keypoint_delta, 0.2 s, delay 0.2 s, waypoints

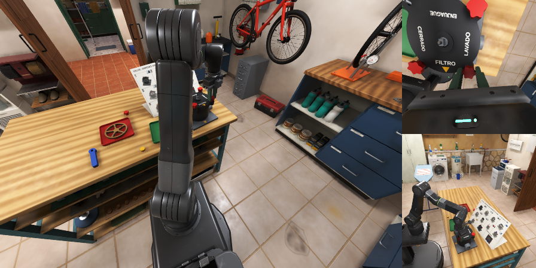R 63 428 667, 0 100 0, 70 0 72, 30. Base. Camera 586, 0 74 67, 100 0 0

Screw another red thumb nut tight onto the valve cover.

R500501499518500523480500477 B500500500
